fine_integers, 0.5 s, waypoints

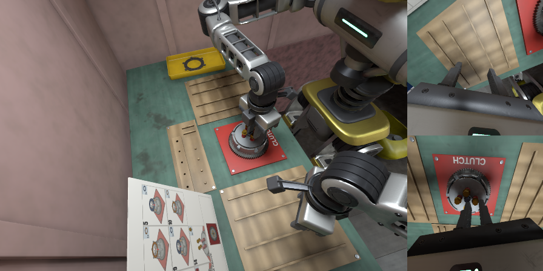R 311 24 102, 0 -1 -100, -27 96 -1, 18. L 309 273 127, 0 0 -100, -67 -74 0, 60. Base. Camera 505 312 599, -7 -54 -84, -96 26 -9
31124,2408,10221,4336,-31089,101,1772,30936,27311,12693,29319,-11256,8,5973,0,0,0

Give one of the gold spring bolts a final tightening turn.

31104,2422,10226,19971,-24236,27,1772,30934,27310,12695,29319,-11253,8,5973,7,-3,0
